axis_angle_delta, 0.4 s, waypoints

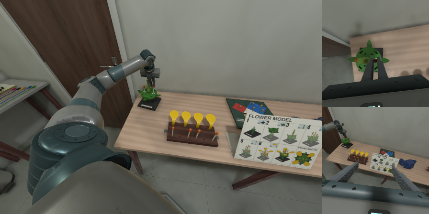R 352 -358 1479, 63 46 -62, 60 -80 2, 128. L 644 567 1043, 30 17 -94, 50 -86 0, 13. Base. Head 39 44. Camera 117 52 1514, 55 46 -70, 63 -77 0

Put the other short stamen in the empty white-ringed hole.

right position: 0.0 0.0 0.0; rotation: -0.09 -0.99 0.08 0.1
left position: 0.0 -0.2 -0.7; rotation: 0.95 0.33 -0.01 1.5; gripper: 0.0
